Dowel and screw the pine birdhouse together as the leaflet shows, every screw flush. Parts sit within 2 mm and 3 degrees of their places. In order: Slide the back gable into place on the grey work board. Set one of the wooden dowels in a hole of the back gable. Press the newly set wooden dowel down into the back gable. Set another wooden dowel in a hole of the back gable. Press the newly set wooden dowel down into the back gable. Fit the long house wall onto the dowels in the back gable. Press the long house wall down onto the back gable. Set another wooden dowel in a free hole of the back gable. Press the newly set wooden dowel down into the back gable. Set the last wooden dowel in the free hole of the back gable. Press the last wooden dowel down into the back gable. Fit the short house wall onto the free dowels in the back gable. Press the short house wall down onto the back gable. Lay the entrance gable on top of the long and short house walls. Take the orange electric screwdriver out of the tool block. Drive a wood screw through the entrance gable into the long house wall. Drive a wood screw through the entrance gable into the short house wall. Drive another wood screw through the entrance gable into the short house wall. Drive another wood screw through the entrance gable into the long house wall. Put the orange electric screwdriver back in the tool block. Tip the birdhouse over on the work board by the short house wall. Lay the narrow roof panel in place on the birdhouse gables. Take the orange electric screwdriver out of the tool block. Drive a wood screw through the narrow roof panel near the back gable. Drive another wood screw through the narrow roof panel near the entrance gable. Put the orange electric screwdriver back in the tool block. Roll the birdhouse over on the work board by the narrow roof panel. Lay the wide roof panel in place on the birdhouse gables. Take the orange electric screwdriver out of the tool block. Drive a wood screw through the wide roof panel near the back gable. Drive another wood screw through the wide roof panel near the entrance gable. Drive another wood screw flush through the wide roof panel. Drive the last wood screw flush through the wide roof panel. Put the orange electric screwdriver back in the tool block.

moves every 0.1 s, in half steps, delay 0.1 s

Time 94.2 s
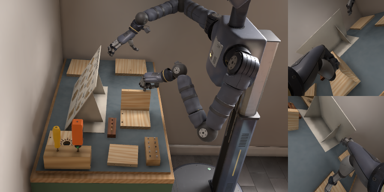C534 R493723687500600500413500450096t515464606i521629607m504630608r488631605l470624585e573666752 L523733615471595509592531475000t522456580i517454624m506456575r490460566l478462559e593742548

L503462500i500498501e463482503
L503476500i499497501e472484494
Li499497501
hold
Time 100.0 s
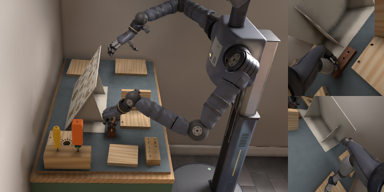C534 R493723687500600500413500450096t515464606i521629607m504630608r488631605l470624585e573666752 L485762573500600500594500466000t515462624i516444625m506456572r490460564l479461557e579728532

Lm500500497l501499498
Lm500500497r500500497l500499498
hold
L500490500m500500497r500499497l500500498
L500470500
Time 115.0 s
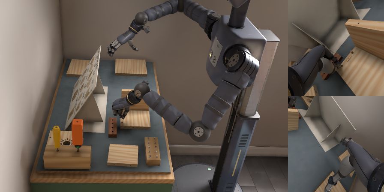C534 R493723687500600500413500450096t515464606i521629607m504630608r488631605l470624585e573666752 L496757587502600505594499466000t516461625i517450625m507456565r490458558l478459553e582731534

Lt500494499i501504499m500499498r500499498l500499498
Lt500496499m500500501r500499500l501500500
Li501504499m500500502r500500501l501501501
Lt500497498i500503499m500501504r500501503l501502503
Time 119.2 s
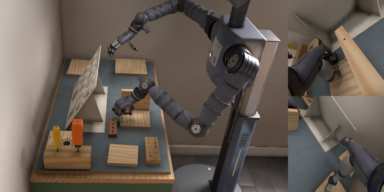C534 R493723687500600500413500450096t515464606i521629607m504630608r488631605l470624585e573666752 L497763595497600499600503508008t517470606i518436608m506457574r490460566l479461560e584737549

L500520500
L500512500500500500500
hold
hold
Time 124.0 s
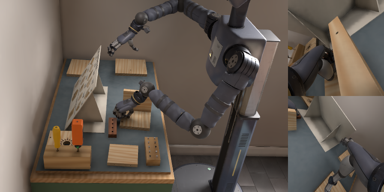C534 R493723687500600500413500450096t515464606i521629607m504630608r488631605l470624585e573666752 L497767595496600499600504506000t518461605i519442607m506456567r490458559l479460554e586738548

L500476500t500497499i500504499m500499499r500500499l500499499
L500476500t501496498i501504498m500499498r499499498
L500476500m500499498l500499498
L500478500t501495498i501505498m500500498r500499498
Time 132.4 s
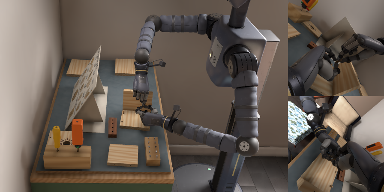C534 R521736589498600498509499400000t515538624i517556625m506544565r490541557l478541552e530675691 L521743591458500591591500542001t518464606i518440608m506455563r490457556l478459551e629732517

Lm500500506r500501503l500501503
Rr499501499 Lm500500506r500503504l501502505
Lm500500505r500501505l500500503
Lm500501505l500500503
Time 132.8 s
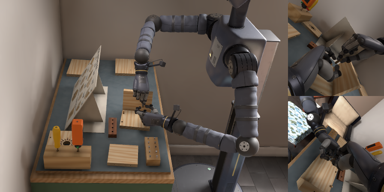C534 R521736589498600498509499400000t515539624i517556625m506545563r490541557l478541551e530675691 L521743591458500591591500542010t518470607i518435608m506456569r490459560l478460555e629732517

Lr500499503l500500502
Lr500500502
hold
Ll501500501
L503500492
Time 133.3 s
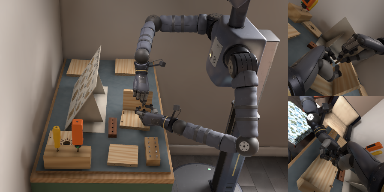C534 R521736589498600498509499400000t515539624i517556625m506545563r490542556l478541551e530675691 L521743591458500591591500542010t518471607i518435608m506457574r490460565l478461558e629732517

L511500478
L519496464
L523494455
L527488443
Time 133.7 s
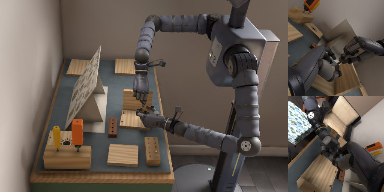C534 R521736589498600498509499400000t515539624i517556625m506545563r490542556l478541551e530675691 L523742585457500590590500543010t518471607i518435608m506457574r490460566l479460559e630724508

L533482430
L538476424
L536476423
L531478433
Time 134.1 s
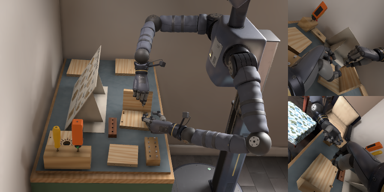C534 R521736589498600498509499400000t515539624i517556625m506545563r490542556l478541551e530675691 L530739571457501590590500543010t518471607i518435608m506457574r490460566l479460559e632710497

L525484449
L515490469
Rt502510497i501489496r500501499 L505496489
L501498498
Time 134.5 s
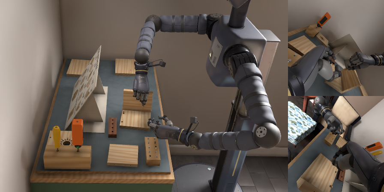C534 R521736589498600498509499400000t515539624i517556625m506545563r490542556l478541551e530675691 L535735559457501591591500543010t518471607i518435608m506457574r490460566l479460559e632694489

L500500500
hold
hold
R490506500500512500500
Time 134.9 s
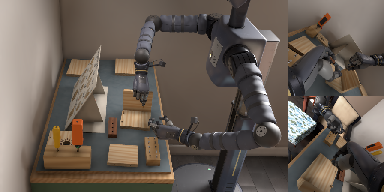C534 R521736589498600498509499400000t516538624i516556625m506545563r490543556l478541551e530675691 L535735559458500591591500542010t518471607i518435608m506457574r490460566l479460559e632694489

R481512499498524499500
R473518500498536499500
R467524498500546500500
R462526497500552500500
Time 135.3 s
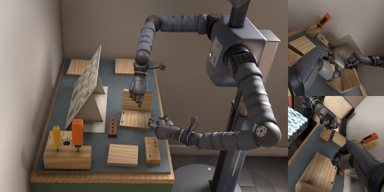C534 R516739589498600498487498401000t516538624i516556625m506545563r490543556l478541551e530676691 L535735559457500591591500543010t518471607i518435608m506457574r490460566l479460559e632694489

R461526496500554500500e499508484
R462528497500554500500
R462528497500554500500
R460528498500554500500
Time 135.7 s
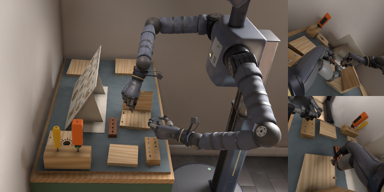C534 R508745588498600499449499414000t516538624i516556625m506545563r490543556l478541551e530678688 L535735559457500591591500543010t518471607i518435608m506457574r490460566l479460559e632694489

R460528498500554500500
R462526497500552500500e503526468
R468526497500546500500e503518465
R481532499500530500500e506524475
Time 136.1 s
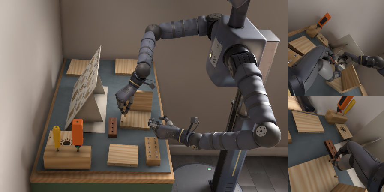C534 R499751588499600500420499441000t516538624i516556625m506545563r490543556l478541551e531685682 L535735559457500591591500543010t518471607i518435608m506457574r490460566l479460559e632694489

R492536501500514500500e506526485
R497524500
R499508502
hold
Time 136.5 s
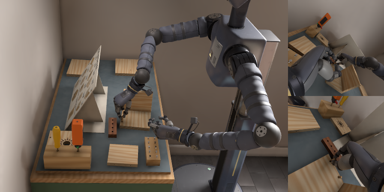C534 R497757587499600500414499449000t516538624i516556625m506545563r490543556l478541551e532689678 L535735559457500591591500543010t518471607i518435608m506457574r490460566l479460559e632694489

hold
R500502500
R499504502500502500500
R499504502
hold
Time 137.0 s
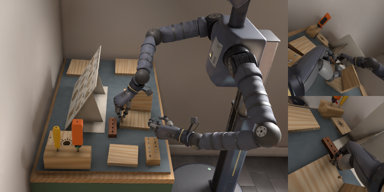C534 R497758588499600500414499450000t516538624i516556625m506545563r490543556l478541551e532690678 L535735559458500591591500542010t518471607i518435608m506457574r490460566l479460559e632694489

hold
R500502500
R500504500
R500506500
R500508500
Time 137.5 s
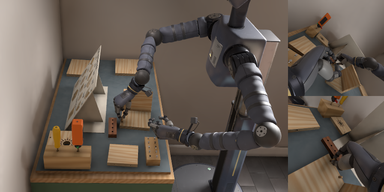C534 R497758588499600500413499450000t516538624i516556625m506545563r490543556l478541551e532690678 L535735559457500591591500543010t518471607i518435608m506457574r490460566l479460559e632694489

R500506500
R502504501
R500504500
R499506502
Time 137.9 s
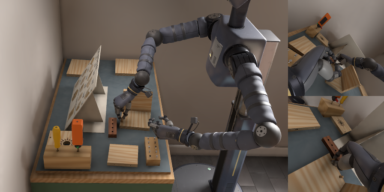C534 R497760588499600500413499450000t516538624i516556625m506545563r490543556l478541551e532691678 L536735559458500591591500542010t518471607i518435608m506457574r490460566l479460559e632694489

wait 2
Rt500507498i501492497
Rt500503499i500497499
Rt500499500i500501500
Rt500498500i499502500
Rt500497500i499503500
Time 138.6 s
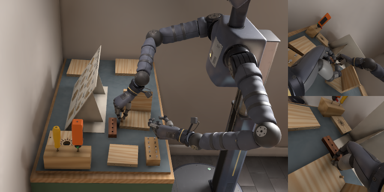C534 R497760588499600500413499450000t515537624i516557625m506545563r490543556l478541551e533691678 L536735559457500591591500543010t518471607i518435608m506457574r490460566l479460559e632694489

Rt500497500i499503500
Ri500503500
Rt500497500m500499505r500500503l500500503
Ri500502500m500499504r500499504l500499503
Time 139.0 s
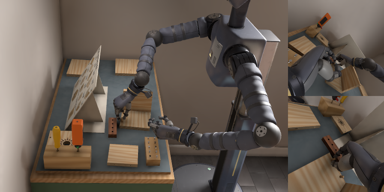C534 R497761588499600500413499450003t515534624i516560625m506545563r490543556l478541551e533691678 L535735559457500591591500543010t518471607i518435608m506457574r490460566l479460559e632694489

Rm500499507r500498507l501498506
Rm500500503r500499504
Rm500498505r500501504l500500503
Rm500499504r500500502l500500502
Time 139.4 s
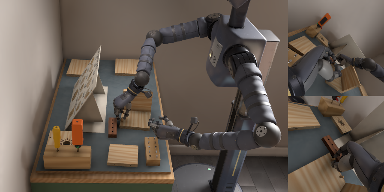C534 R497761588499600500413499450006t515532624i516562625m506544569r490541562l479539557e533691678 L535735559458500591591500542010t518471607i518435608m506457574r490460566l479460559e632694489

Rr500500502l500500502
Rm500500502
R500496500m500501502r500499501
R500482500r500499501
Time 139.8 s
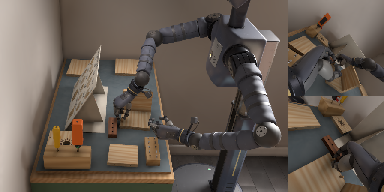C534 R497761588499600500413499450005t515532624i516562625m506543573r490541564l478539559e533691678 L535735559458500591591500542010t518471607i518435608m506457574r490460566l479460559e632694489

R503468502
R513474507r500500501
R522488511500500497500r500500501
R516496509
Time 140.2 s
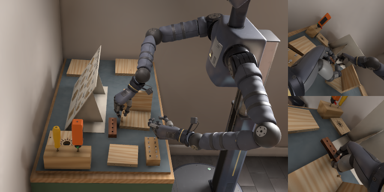C534 R498756588499600500413499450006t515532624i516562625m506543574r490540565l478539559e532689679 L535735559458500591591500542010t518471607i518435608m506457574r490460566l479460559e632694489

R506500505
R502502501501500498500
hold
hold
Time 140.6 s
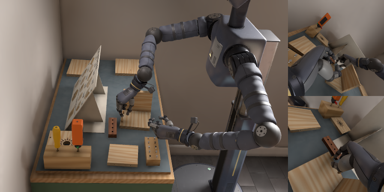C534 R500755590500600500413500450006t515532624i516562625m506543574r490540566l478539559e532689681 L535735559458500591591500542010t518471607i518435608m506457574r490460566l479460559e632694489

R500502500
R500506500
R501510498e500498497
R501512498
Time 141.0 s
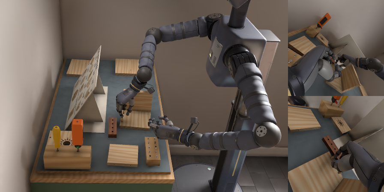C534 R500756589501600500413501450006t515532624i516562625m506543574r490540566l478539559e532689680 L535735559457500591591500543010t518471607i518435608m506457574r490460566l479460559e632694489

R502516501
R502520501
R502522501
R502524501i499502501
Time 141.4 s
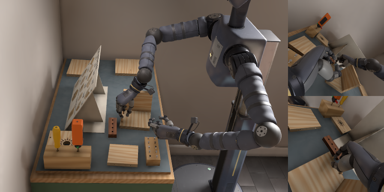C534 R500757589500600500413500450005t515532624i516561625m506543574r490540566l478539559e532690680 L536735559458500591591500542010t518471607i518435608m506457574r490460566l479460559e632694489

R503528502
R503530502i499504502
hold
R505526504i499506502
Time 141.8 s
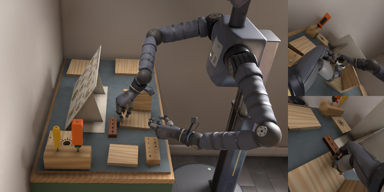C534 R499759589499600499413498450004t515532624i516559624m506543574r490540566l478539559e532691680 L536735559458500591591500542010t518471607i518435608m506457574r490460566l479460559e632694489

hold
Ri499507502
hold
R504530505i499508502
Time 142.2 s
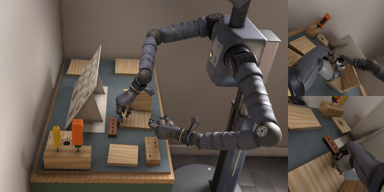C534 R499758589499600499413498450004t515532624i516559625m506544574r490540566l478539559e532691680 L536735559457500591591500543010t518471607i518435608m506457574r490460566l479460559e632694489

R502534504i499509502
R502536504i498509502
R503538507i498510503 L496502499500500500500
Ri498511503
